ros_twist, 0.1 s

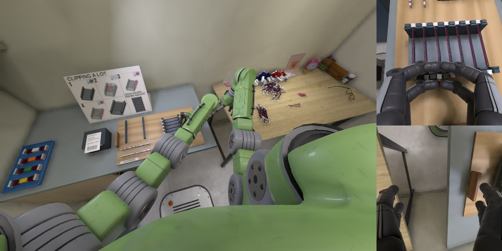R 508 -332 106, 0 25 -97, 0 97 25, 126, tips 18 -79 144, 18 79 144, -18 78 144, -18 -78 144. L 488 -80 58, 6 59 -81, 99 -10 1, 0, tips 18 8 130, 18 -6 129, -18 -9 130, -18 9 131. Base. Camera 101 -21 719, 51 -13 -85, -25 -97 0

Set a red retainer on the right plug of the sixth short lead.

right_twist: {linear: {x: 0.000, y: 0.000, z: 0.000}, angular: {x: 0.00, y: 0.00, z: 0.00}}
right_gripper: {position: 0.126}
right_thumb: {thumb_x: 0.000, thumb_y: 0.000, thumb_z: 0.000}
right_index: {index_x: 0.000, index_y: 0.000, index_z: 0.000}
right_middle: {middle_x: 0.000, middle_y: 0.000, middle_z: 0.000}
right_ring: {ring_x: 0.000, ring_y: 0.000, ring_z: 0.000}
left_twist: {linear: {x: -0.001, y: 0.008, z: -0.004}, angular: {x: -0.40, y: 0.02, z: 0.42}}
left_gripper: {position: 0.000}
left_thumb: {thumb_x: 0.000, thumb_y: 0.000, thumb_z: 0.000}
left_index: {index_x: 0.000, index_y: 0.000, index_z: 0.000}
left_middle: {middle_x: 0.000, middle_y: 0.000, middle_z: 0.000}
left_ring: {ring_x: 0.000, ring_y: 0.000, ring_z: 0.000}
cmd_vel: {linear: {x: 0.000, y: 0.000}, angular: {z: 0.00}}
